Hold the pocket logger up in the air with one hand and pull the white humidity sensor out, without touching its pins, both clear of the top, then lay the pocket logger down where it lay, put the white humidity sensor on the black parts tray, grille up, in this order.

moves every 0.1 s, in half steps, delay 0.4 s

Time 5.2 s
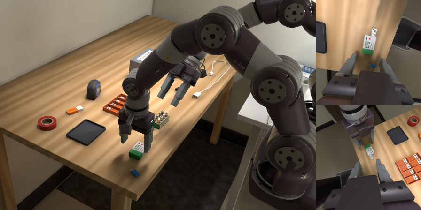C533 R523643474458579455427500568046e605561483 L500668447504599509590500456070e541560420

hold
L505512509500502500492
L508526518
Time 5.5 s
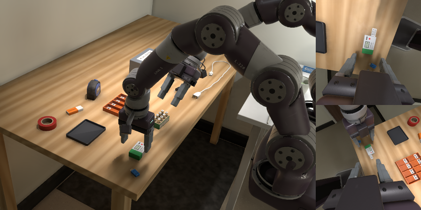C533 R523643474458579455427500568046e605561483 L501667447504599509590500456070e541560420

L510540524499500498500
L509546525
L508544516
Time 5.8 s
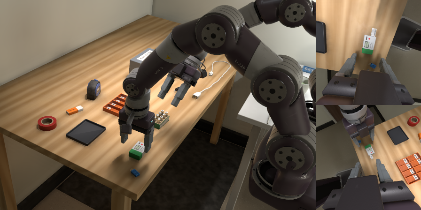C533 R523643474458579455427500568046e605561483 L501667447504599509590500456070e541560420

L504534505
R504498499 L502518499
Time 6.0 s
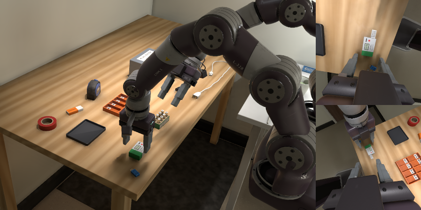C533 R523643474458579455427500568046e605561483 L501670449504599509589500455062e540562422

L502504499
hold
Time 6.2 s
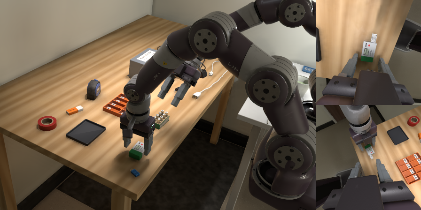C533 R523643474458579455427500568046e605561483 L502676452505599509590499455062e538565425

L502498499501500502460
L502498499500500500460
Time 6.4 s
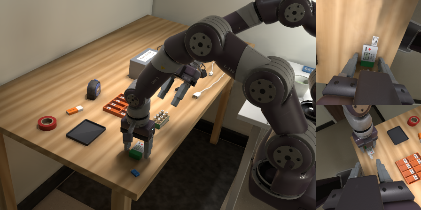C533 R523643474458579455427500568046e605561483 L502680453505599509589499455062e537568426

L502498499500500500460
L502498499500500500490
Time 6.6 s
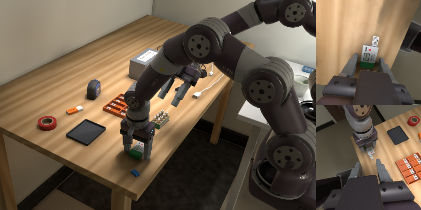C533 R523643474458579455427500568046e605561483 L502681453505599509589499455062e536569426

L502498499500500500490
L502498499500500500490
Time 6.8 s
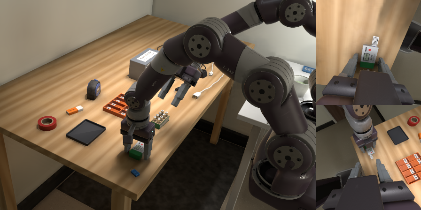C533 R523643474458579455427500568046e605561483 L502681453505599509589500455047e536569426

hold
hold
